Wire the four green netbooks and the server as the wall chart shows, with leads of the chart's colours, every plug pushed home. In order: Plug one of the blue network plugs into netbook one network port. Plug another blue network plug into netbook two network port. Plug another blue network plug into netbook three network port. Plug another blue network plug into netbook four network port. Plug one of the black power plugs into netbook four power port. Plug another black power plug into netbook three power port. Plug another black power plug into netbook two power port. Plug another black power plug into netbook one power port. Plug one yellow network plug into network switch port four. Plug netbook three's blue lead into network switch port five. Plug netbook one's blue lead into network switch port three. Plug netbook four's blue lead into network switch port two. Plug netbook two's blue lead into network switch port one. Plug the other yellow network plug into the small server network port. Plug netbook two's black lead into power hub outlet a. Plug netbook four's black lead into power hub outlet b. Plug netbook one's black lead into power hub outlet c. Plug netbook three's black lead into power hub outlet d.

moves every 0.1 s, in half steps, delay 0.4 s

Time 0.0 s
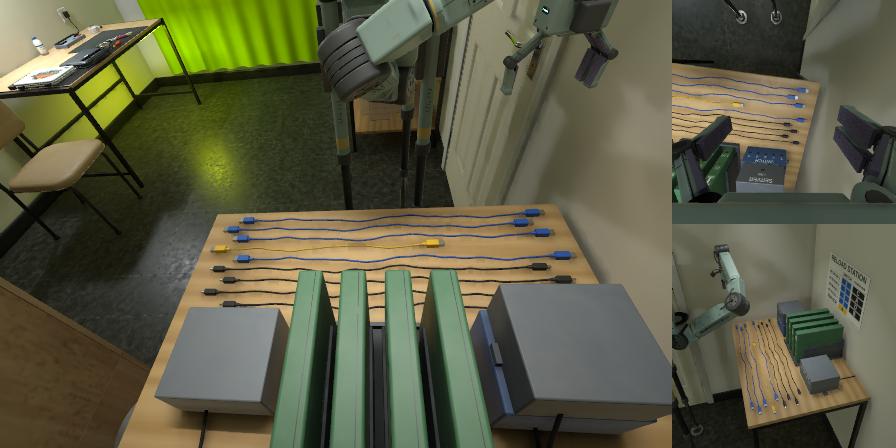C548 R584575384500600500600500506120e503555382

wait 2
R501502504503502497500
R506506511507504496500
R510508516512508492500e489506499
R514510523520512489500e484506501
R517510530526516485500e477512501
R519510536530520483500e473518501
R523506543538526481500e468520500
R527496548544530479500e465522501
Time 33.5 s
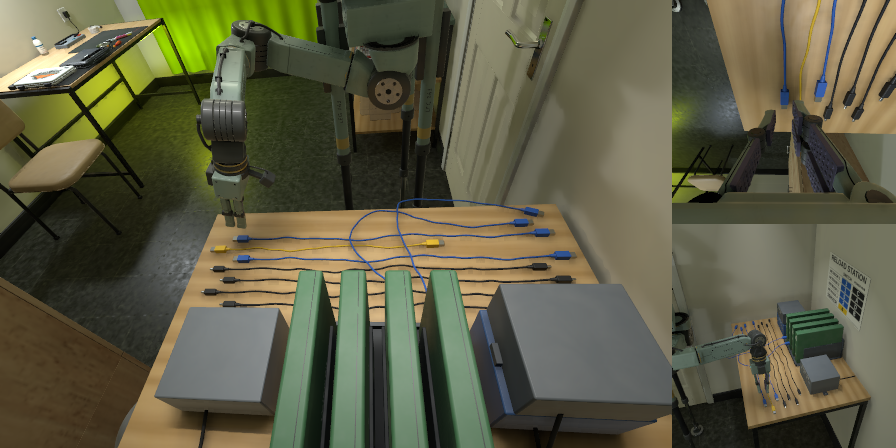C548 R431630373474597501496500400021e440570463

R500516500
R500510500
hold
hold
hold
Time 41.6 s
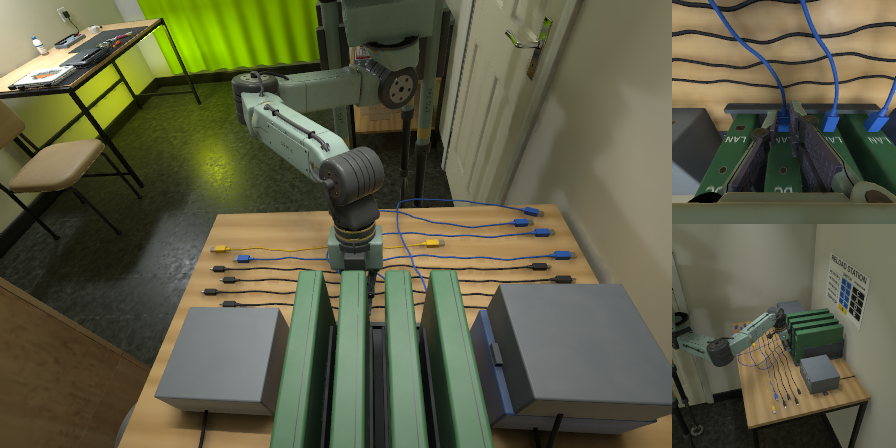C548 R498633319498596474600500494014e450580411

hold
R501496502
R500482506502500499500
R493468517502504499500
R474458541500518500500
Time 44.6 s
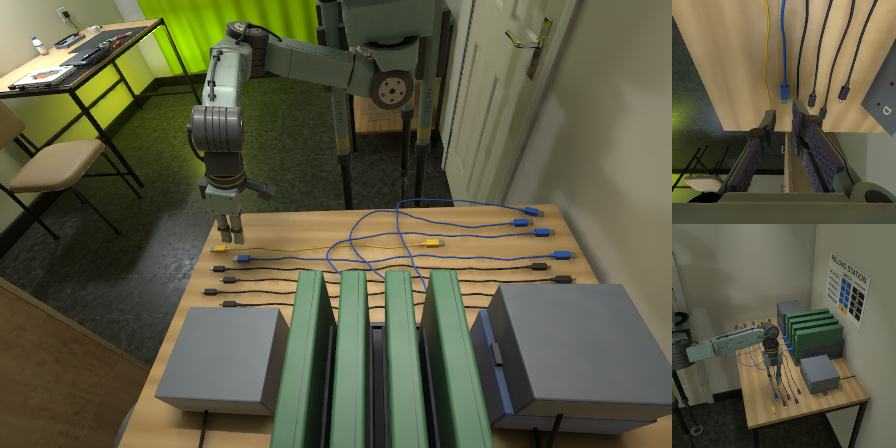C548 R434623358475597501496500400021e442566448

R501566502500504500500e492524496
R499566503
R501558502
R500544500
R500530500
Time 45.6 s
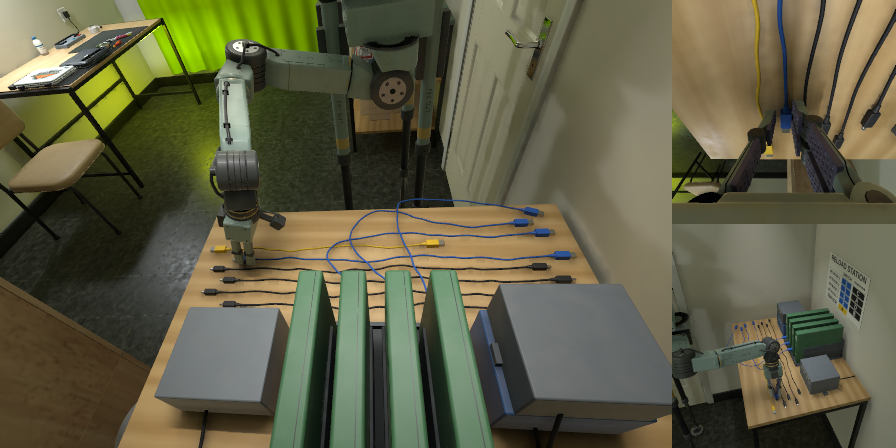C548 R434644358474597502493500400021e439575446

R500502500500500500479
hold
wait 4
R500500500
hold
hold
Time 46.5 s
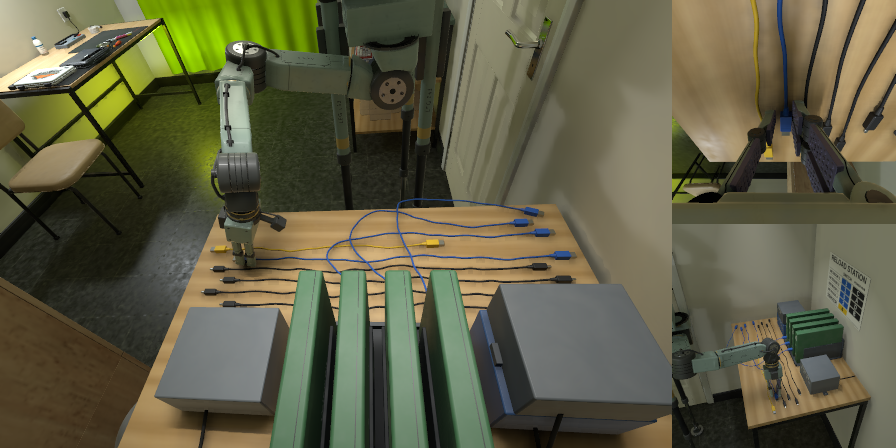C548 R434645358474597501493500400020e439576447

hold
R500492500
R502476499
R504454499500492500500e508472504
R509436495500478500500
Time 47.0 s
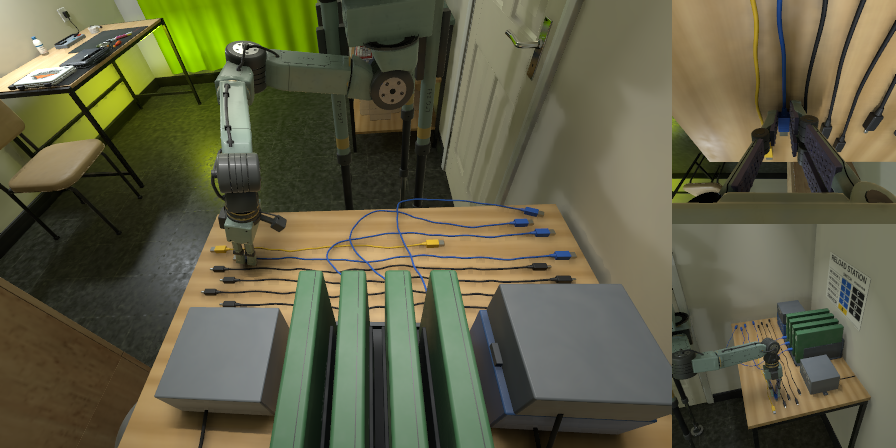C548 R434645358474597502493500400014e439576446

R509438490500464500500
R510464486502454499500
R508486485502448499500
R509492484500446500500e496506514
R510490486498446501500e497504516
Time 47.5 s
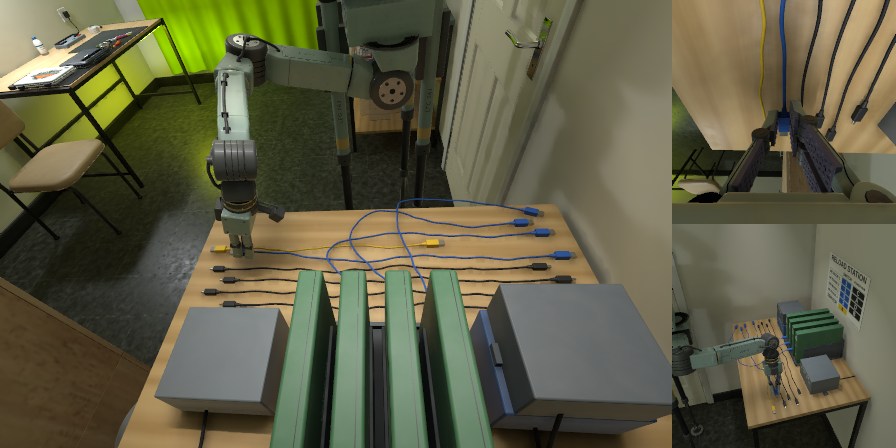C548 R435636358474597500500500400014e440571448

R511490484498446501500e496508514
R513494481500446500500e496514506
R518496479500446500500e496514501
R523496475500446500500
R526498472500444500500
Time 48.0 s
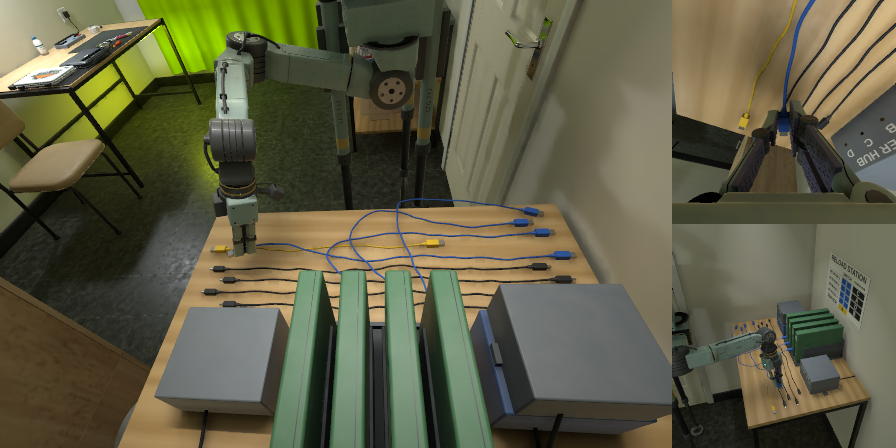C548 R438630354477597488545500411014e440572451

R530500469500446500500
R530502471500446500500e497518484
R538500470500446500500e499514479
R550500468500446500500e499518473
R576502470499454498500e502512468
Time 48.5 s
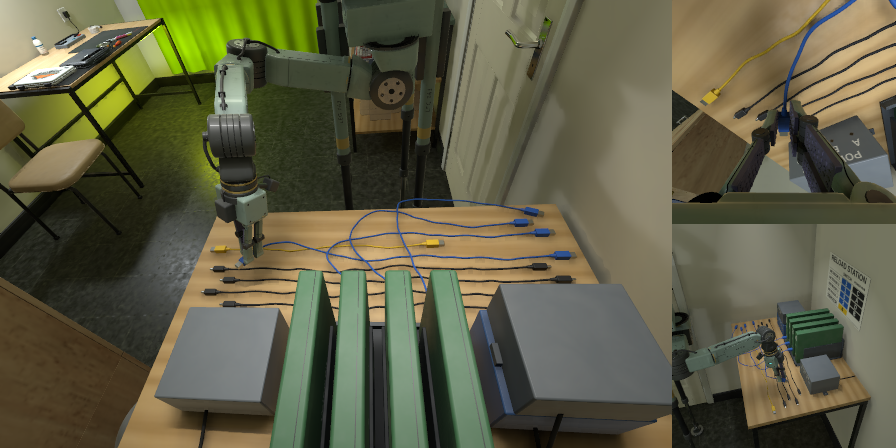C548 R443629348485597479582500443014e439576450

R604502475499470498500e507498459
R621504478500484500500e511492452
R625506477e516488442
R602510472500498500500e519490439
R564514464
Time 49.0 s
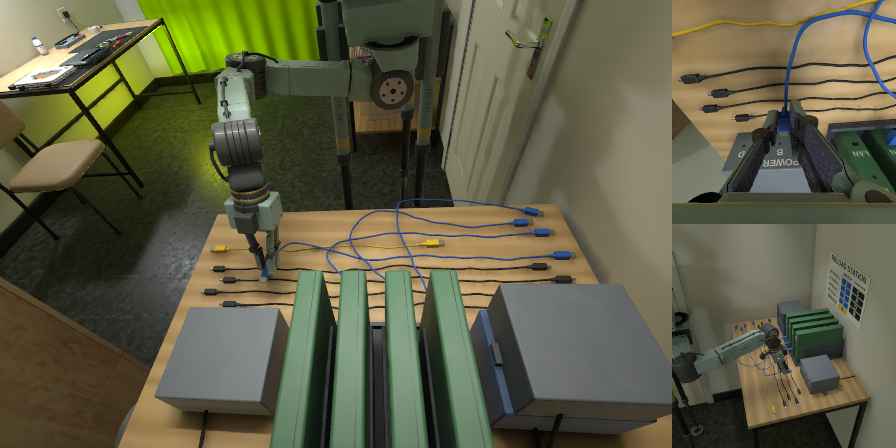C548 R455629340497597474599500486014e438580444

R531516462
R511514469
R501508478
R498504488
R499502492
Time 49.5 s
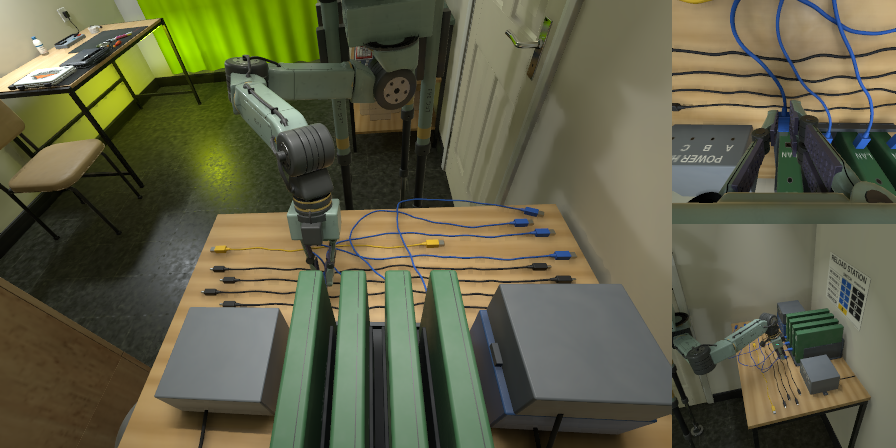C548 R482631333498597474600501494014e442578429

hold
hold
hold
hold
R498500494
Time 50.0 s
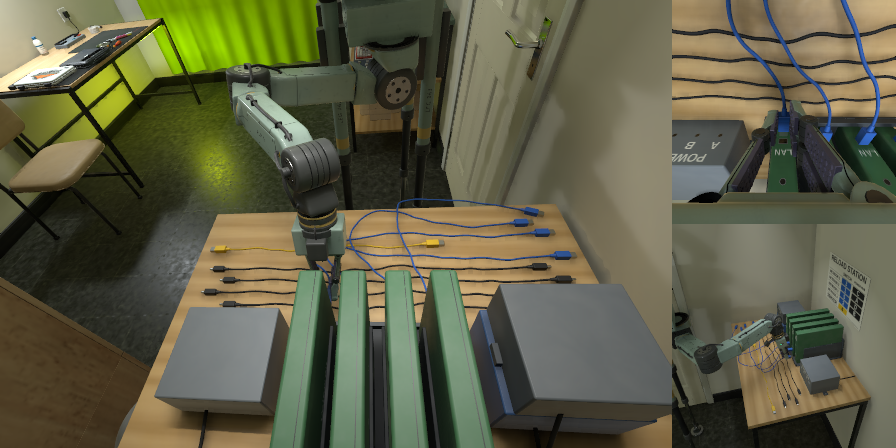C548 R483633327498597474600500494014e444580424

R499500490
R498500488
R498500488
R501500489
R501500489
R498500488
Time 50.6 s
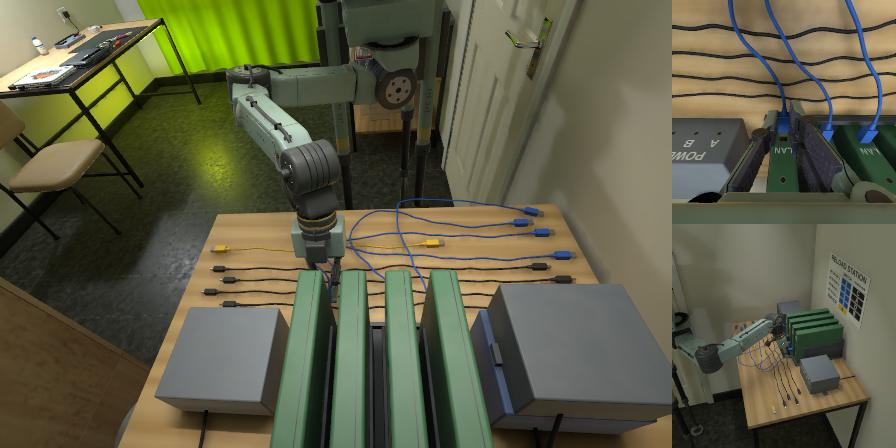C548 R483633326498597474600500494014e444580423

R498500488
R501500489e504492494
R500500487e504494494
R499502485
R499502485
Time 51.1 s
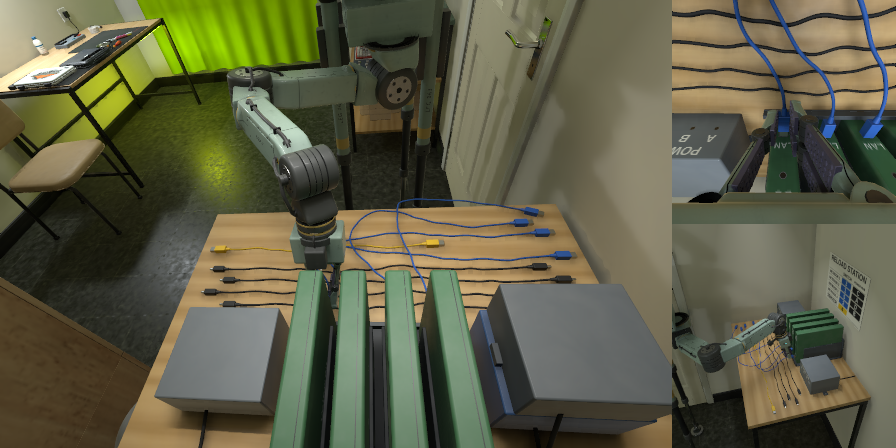C548 R483633323498597474600500494014e445580420

R499502484
R499502484
R499502485
hold
hold
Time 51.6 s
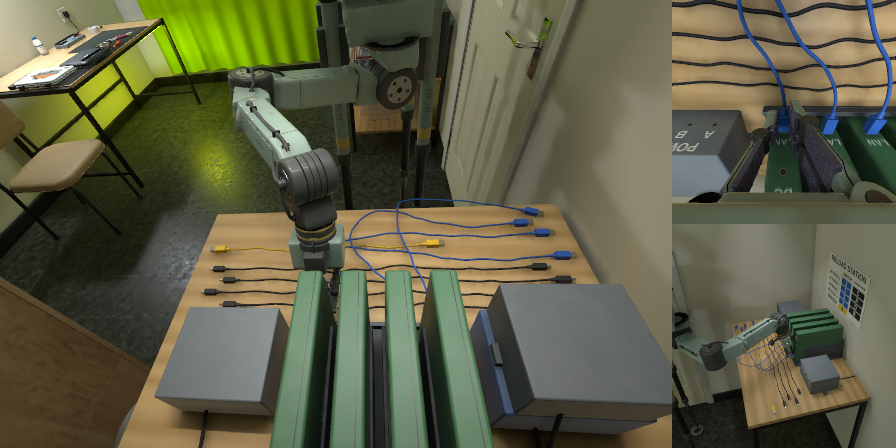C548 R483633321498597475600500494014e446580418

R499502496
R500502500
R501502502
hold
hold
R501500502500500500510
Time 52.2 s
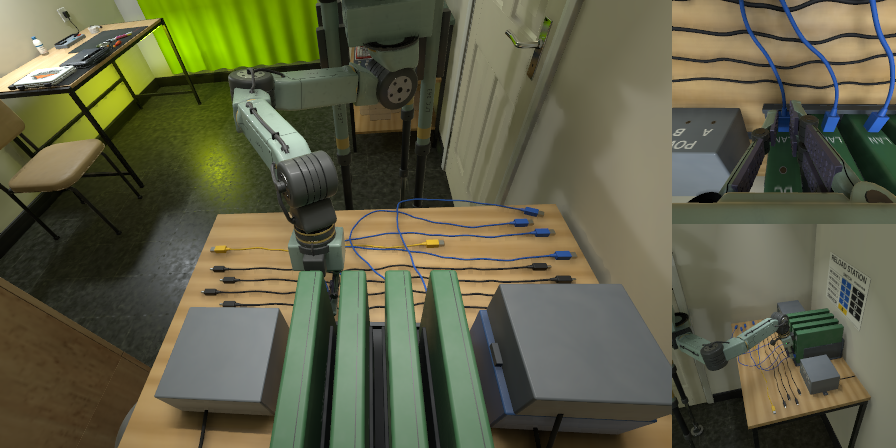C548 R483633320498597475600500494014e447580418

R501500502500500500507
hold
hold
R501492502
R502476506
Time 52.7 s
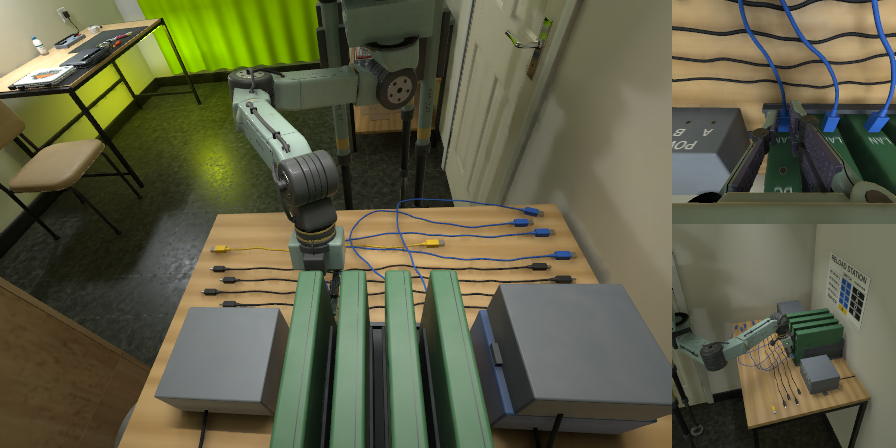C548 R483633320498596473600500494014e446580418

R520462521502492499500
R552458542502478499500e500476513
R585464551503462501500e503478508
R607476548503454501500e508488491
R620490537504448501500e515498470
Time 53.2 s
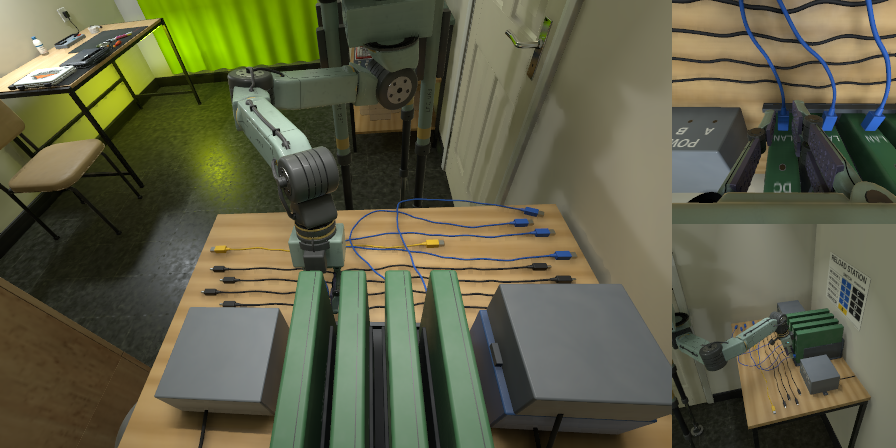C548 R483631321498596473600500494021e446579419

R625498527506446500500e524502452
R627500520504444501500e533504440
R628500518504444501500e541504433
R628500516504444501500e548504429
R626502517504446501500e557504426
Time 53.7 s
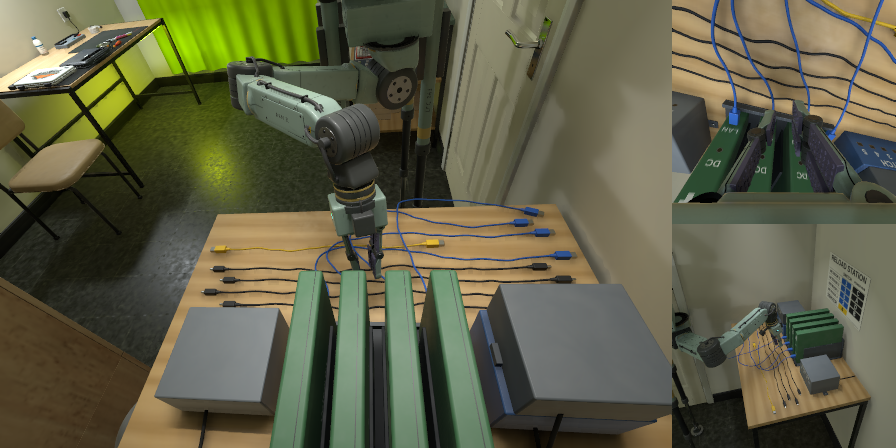C548 R505624332506597476596501527021e448575418

R623502515503446501500e562504428
R622502516501446502500e567504431
R622500516501446502500e576506430
R623500515501446502500e584506431
R620500517501448504500e589502438
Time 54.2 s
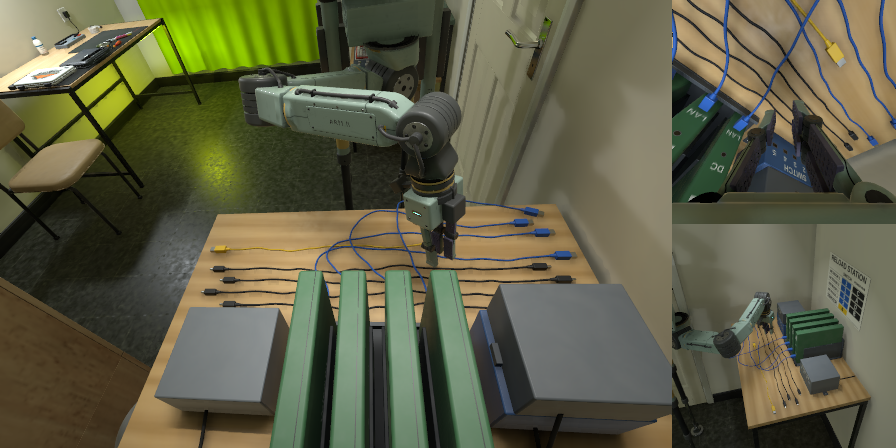C548 R538624336514598485572500570021e459576401

R608500514501454502500e586504448
R590500512501460502500e575502460
R562502509500472500500
R538500506500484500500
R524498502500490500500
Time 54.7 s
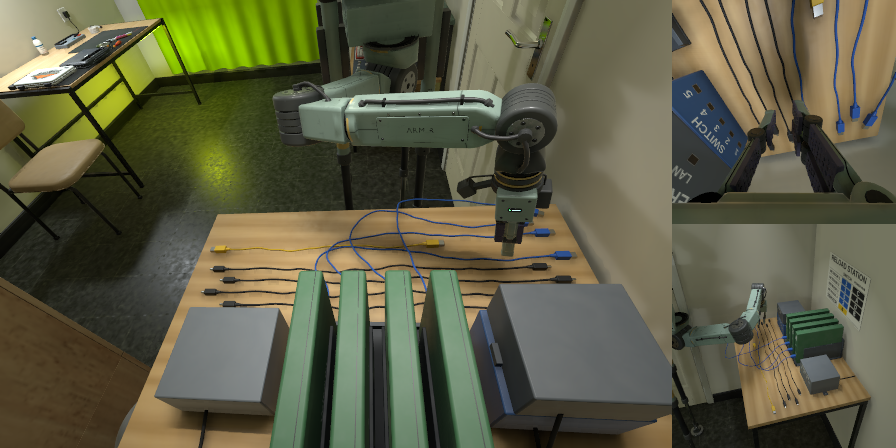C548 R570624340516599495530500595021e480577383

R513500500
hold
hold
hold
R501516497
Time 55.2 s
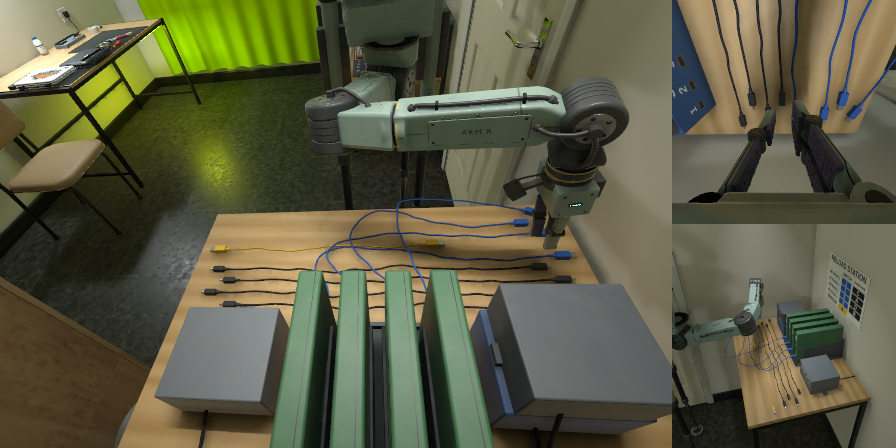C548 R586624342515599499507500600021e493577376

R501534497499498498500
R503554495e498526494
R502564493e498528494
R503566495e497526497
R499558498
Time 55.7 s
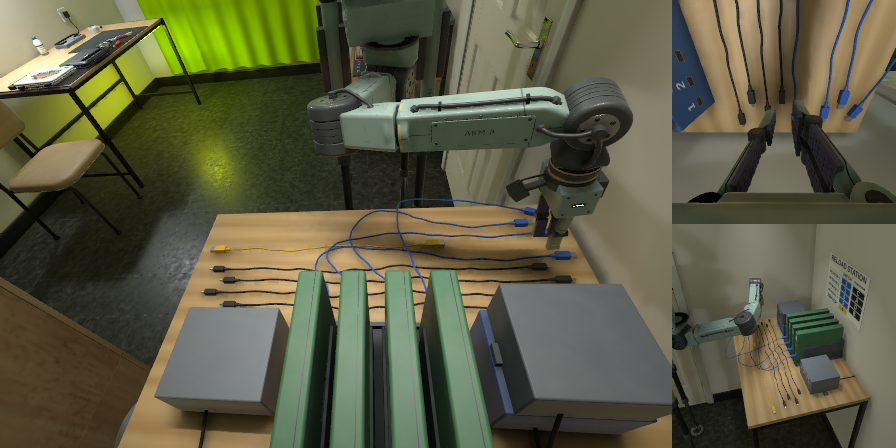C548 R587625342515599499506500600021e494578375

R499542498
R500528500
R500518500
R500510500
R500504500
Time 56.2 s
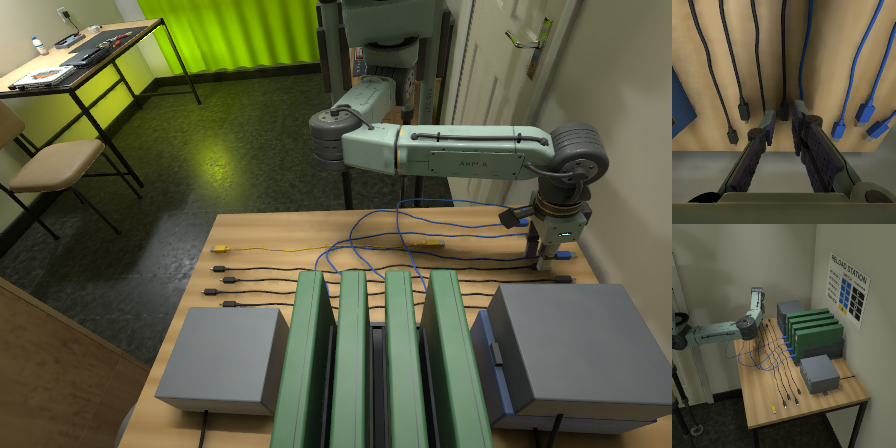C548 R587641341516599499505500600021e493585374

hold
hold
R500500500500500500479
hold
hold
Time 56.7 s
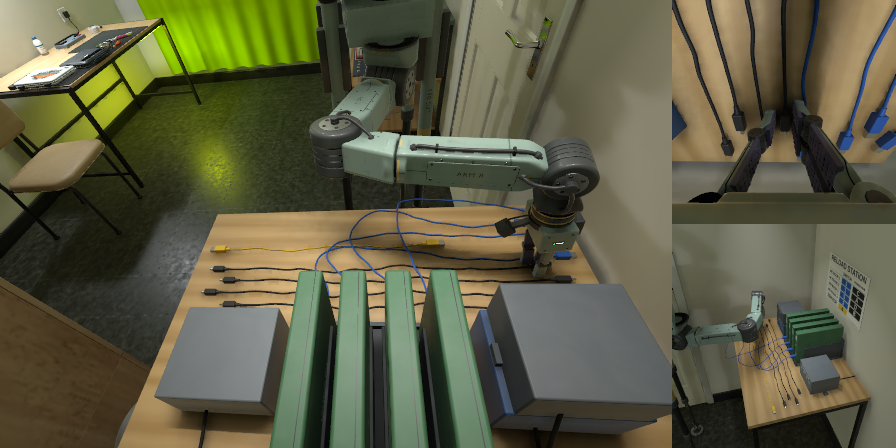C548 R587645341516599499505500600021e493588374

hold
hold
hold
hold
hold
R500492500
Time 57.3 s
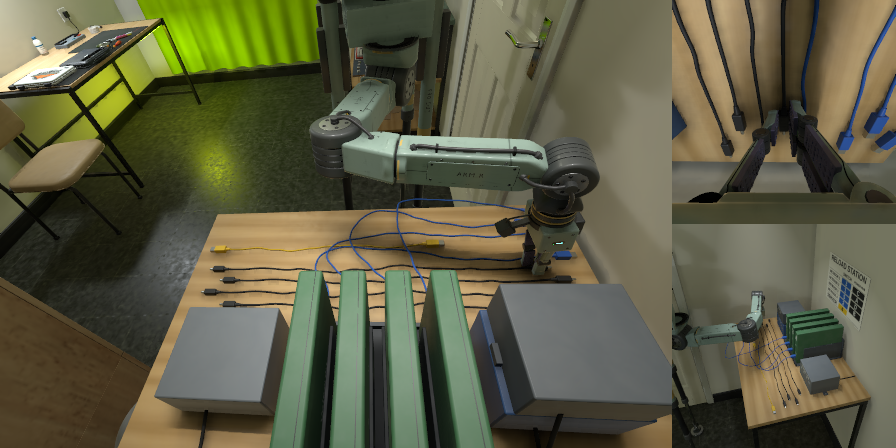C548 R587645341516599499505500600013e493588374

R498478501
R496450499500504500500
R493418498500508500500e497452510
R487408500500520500500
R482424502500538500500
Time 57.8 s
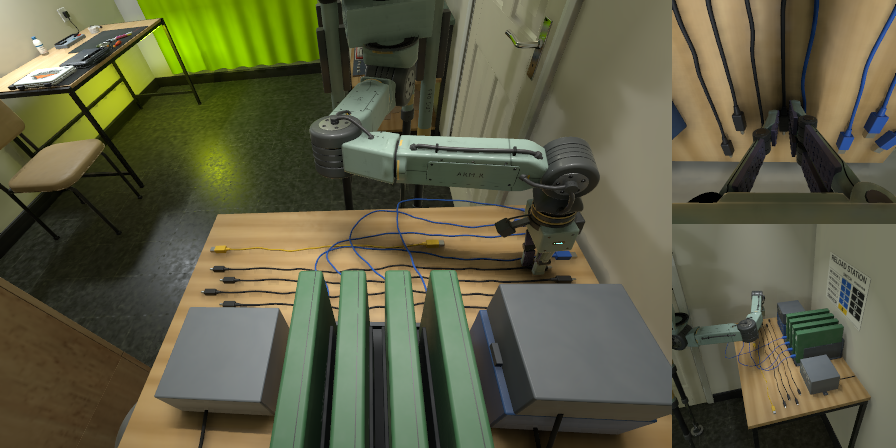C548 R587645341516599499505500600012e493588374

R477452501501548502500
R475468500503552501500
R477474499500552500500e483466518
R477474499500552500500e484462520
R475474500500552500500
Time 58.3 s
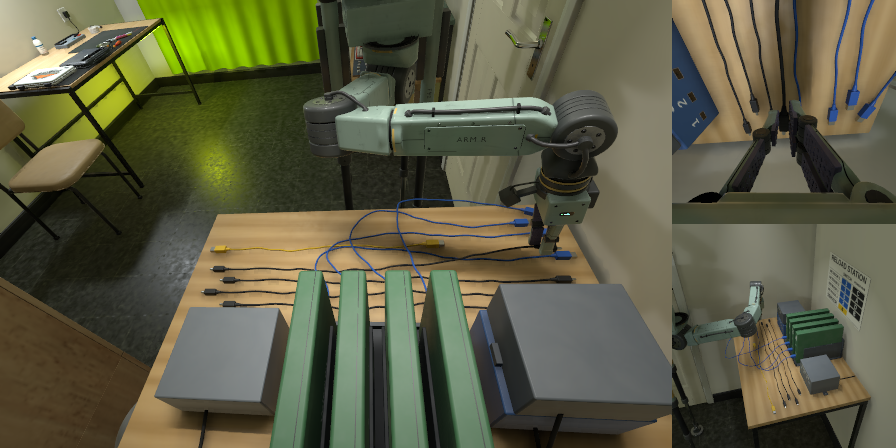C548 R584626341516599496521501598012e491578377

R468476500500554500500e481490513
R449480500500550500500e467506515
R421486497502548499500e447502531
R395490495502544499500e429496547
R380496494501536502500e422500556
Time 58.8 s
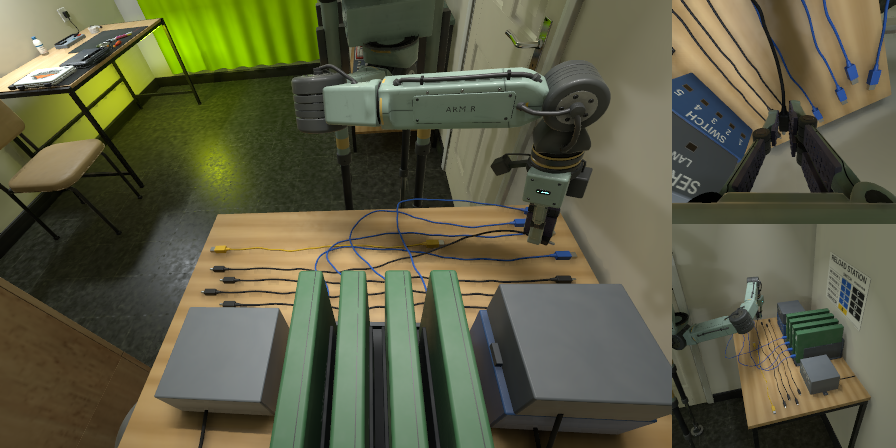C548 R578619341512599489564500577012e487569381

R375500494501528502500e423504560
R373504492501526502500e425506565
R373502492500528500500e430508568
R373502492501528502500e438510567
R371500493501526502500e445510567
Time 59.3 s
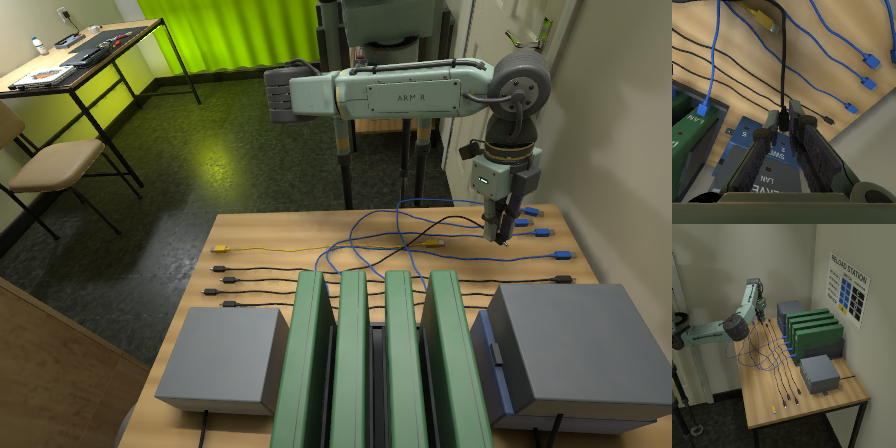C548 R556615341508599485589500546012e472569391

R373502494501526502500e452508565
R375502494500526500500e458510563
R373502492500526500500e463512559
R377504487501526502500e471510550
R385506480501524502500e482506534
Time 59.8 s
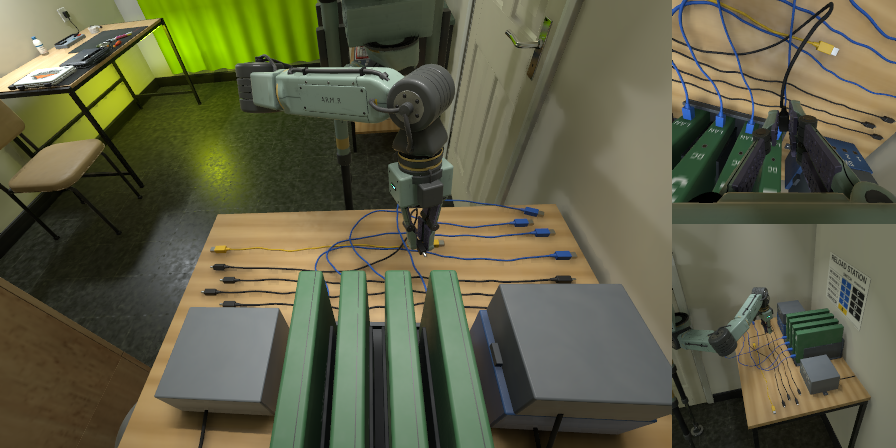C548 R523616339504599484597500523012e455572408

R409510469501518502500e492508513
R446512459500512500500e502508489
R476512460
R495508468
R501506478
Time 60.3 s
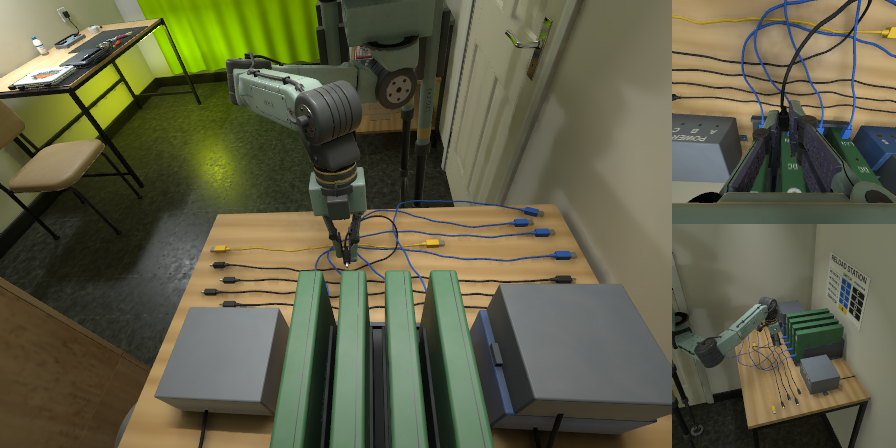C548 R491617336500599484600500500012e446575422

R501504485
hold
R501500497
hold
hold
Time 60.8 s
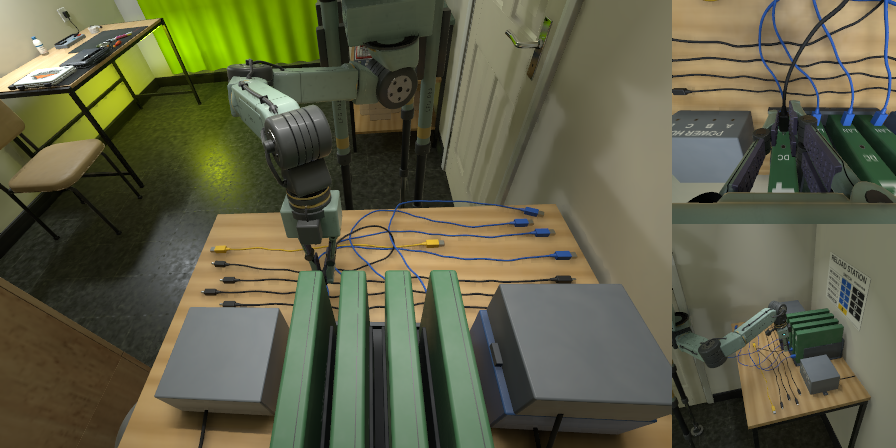C548 R483619328499599484600500494012e447576418

R501500497
R499498492
R499498490
R498500488
R500500487
R500500487
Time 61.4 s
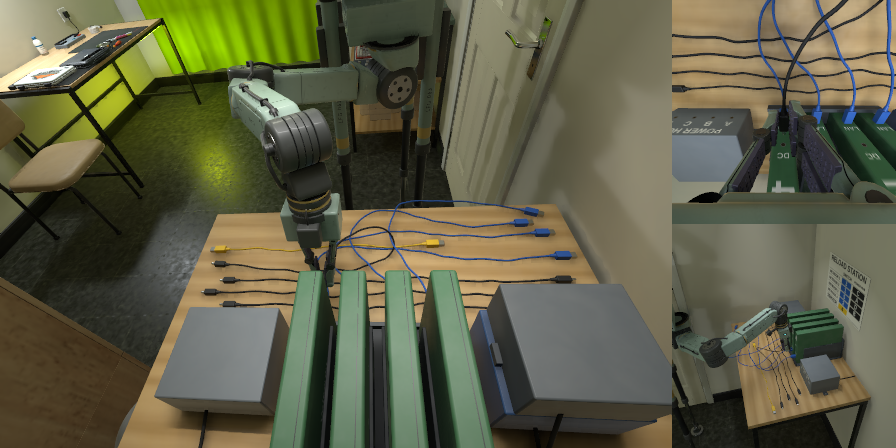C548 R483619326499599484600500494012e448577417

R500500487
R499500490
R499500490
R499500490
R499500490
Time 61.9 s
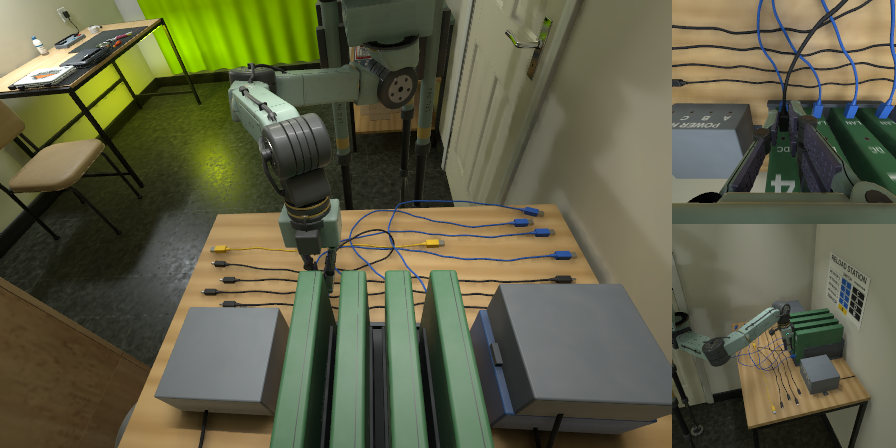C548 R483619323499599484600500494012e449577415

R501500491
R501500489
R500500487498500501500
R499500485
R499500485
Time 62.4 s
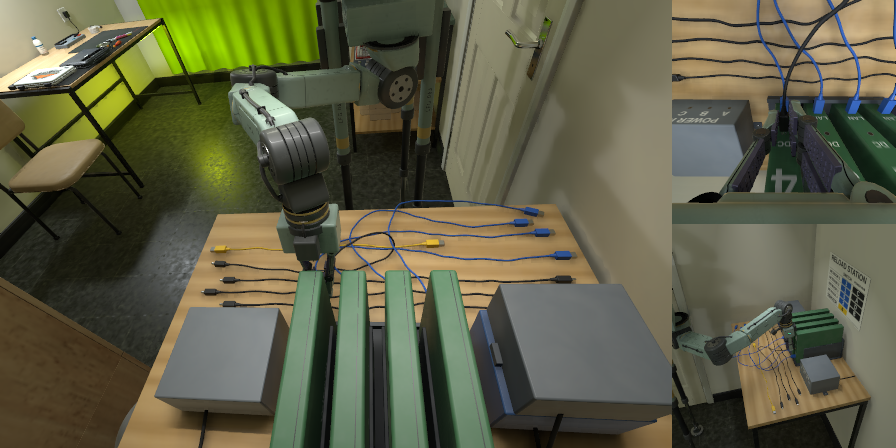C548 R482619321499599485600500494012e450577413

R499500485e506494494
hold
R500500487
hold
hold
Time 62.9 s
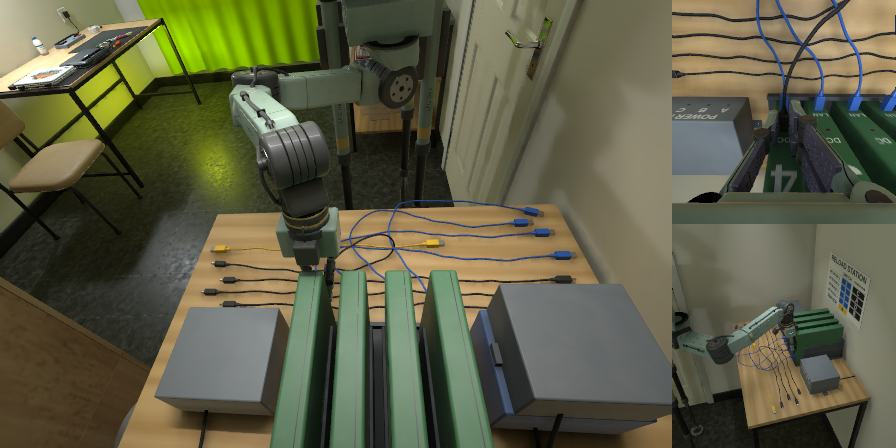C548 R482619319499599485600500494012e451577411

R501500496
R501500502
R501500504
hold
hold
R501500502500500500510
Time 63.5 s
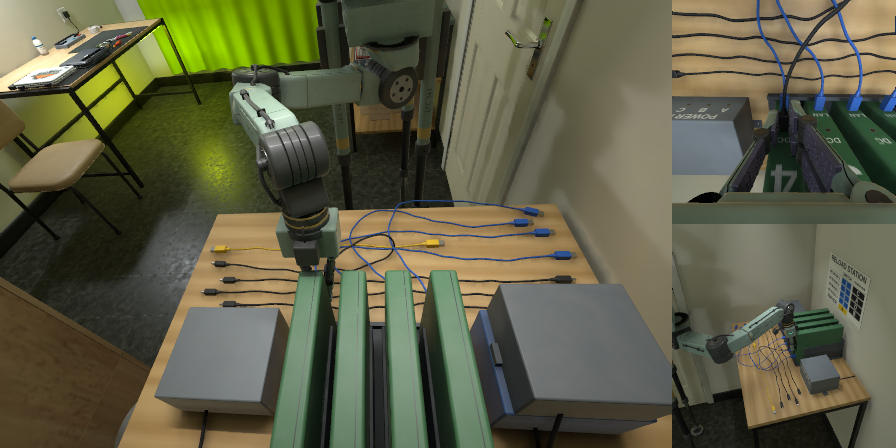C548 R482619319499599485600500494012e451576411

R501500502500500500509
hold
hold
R500496500
R501484504
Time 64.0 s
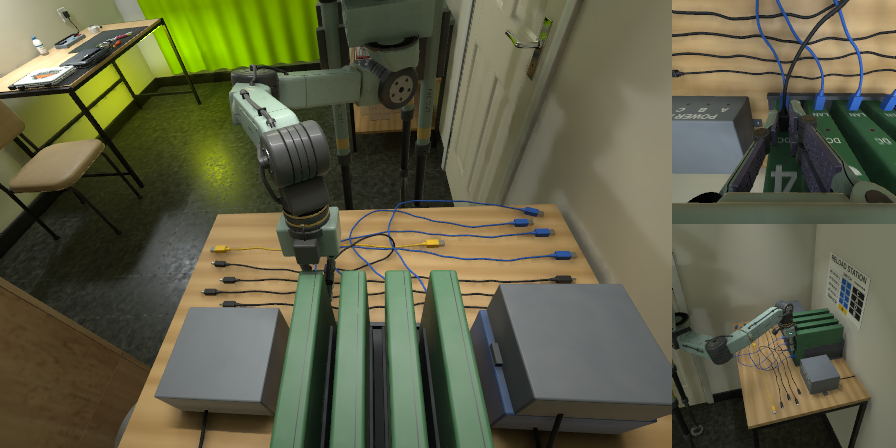C548 R482619319499599483600500494013e451577412

R506470511500498500500
R529462528500488500500
R559460543502476499500e500476513
R588472548502466499500e503484503
R606488544500458500500e508492491
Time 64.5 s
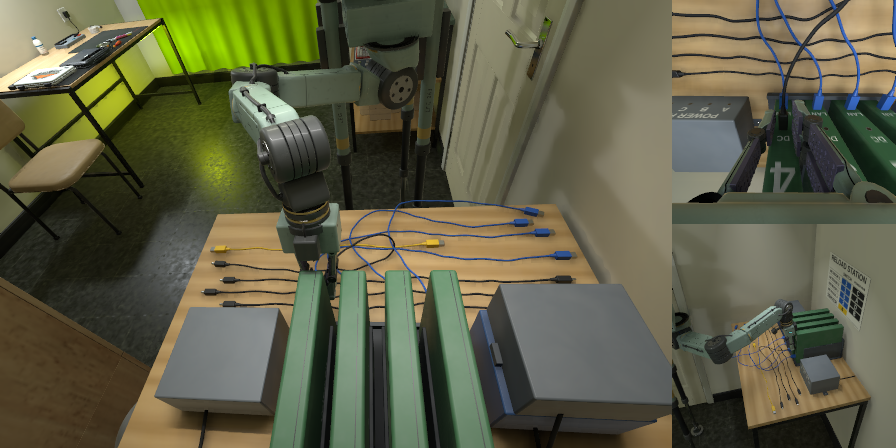C548 R483617320499599483600500494021e451576412

R617504532500454500500e516502473
R620512518500452500500e527506455
R623516509502450499500e536510444
R626518504502448499500e542512437
R621520503502450499500e548514435
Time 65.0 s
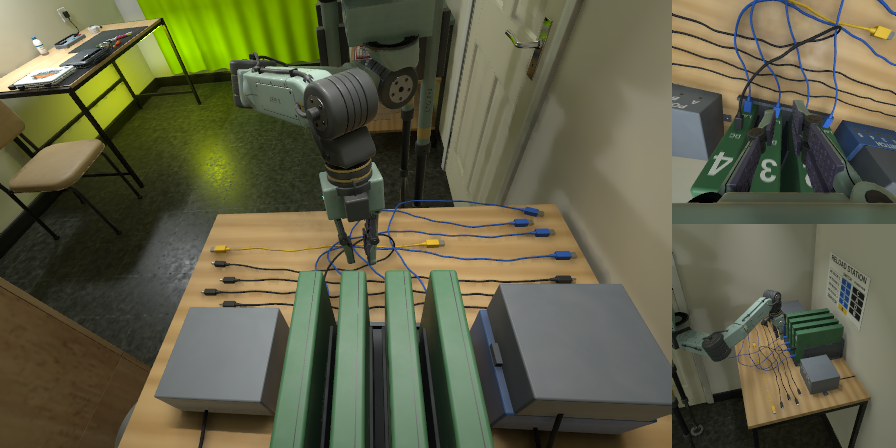C548 R503610331503599484598500522021e451572414

R621520503500450500500e554514435
R620520504499452498500e559514438
R621518503499450498500e567512437
R621518503499450498500e572512440
R624518504500450500500e579512441
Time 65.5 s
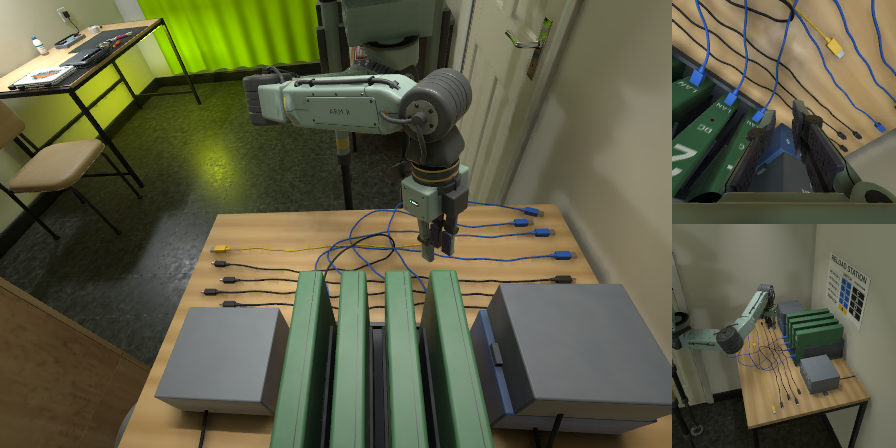C548 R535615332509599488578500562021e461574399

R624520504500450500500e586516443
R621518503499452498500e588516449
R607516504499456498500e581514460
R590514503499462498500e574512469
R566510501497474499500e554508480
